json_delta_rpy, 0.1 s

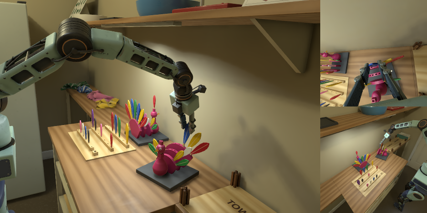R 729 -102 1070, 40 35 -85, 28 -93 -24, 30. Base. Camera 138 -910 1436, 47 84 -27, 87 -48 3

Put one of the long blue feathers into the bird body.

{"arm": {"position": {"x": -0.5, "y": 0.5, "z": -2.5}, "grip": 0.00}}
